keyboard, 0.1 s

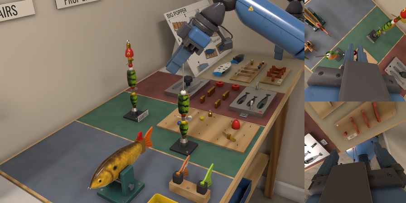R 493 367 1065, 0 100 0, 80 0 60, 94. L 38 273 731, -62 79 0, -1 0 100, 12. Base. Camera 489, -3 46 89, 100 6 0

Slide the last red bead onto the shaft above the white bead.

L> d5 r16 s16 e1 x4
